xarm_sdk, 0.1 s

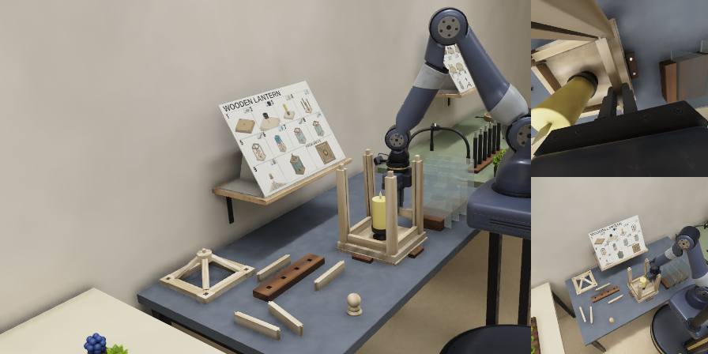R 369 167 817, 0 4 -100, 0 -100 -4, 13. Base. Camera -384 1561 1462, 65 -70 -31, -75 -65 -9
arm.set_servo_cartesian([369.3, 166.8, 816.7, -177.5, 0.0, 0.0])
arm.set_gripper_position(100)
base.move(0.0, 0.0, 0.0)

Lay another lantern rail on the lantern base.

arm.set_servo_cartesian([368.5, 166.9, 783.1, -177.5, -0.2, 0.0])
arm.set_gripper_position(0)
